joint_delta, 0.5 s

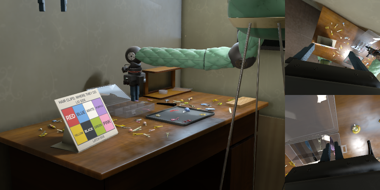R joints 19 32 -16 80 35 -92 21, 765 -475 48, 0 0 -100, -23 -97 0, 14. L joints 87 24 -87 87 -93 91 -117, 850 -6 470, 0 0 -100, 0 -100 0, 110. Torso joints 904. Base. Camera -112 1153 450, 45 -87 -20, -89 -46 0

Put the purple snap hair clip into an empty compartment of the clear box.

R500490494466493529490515 B500500500
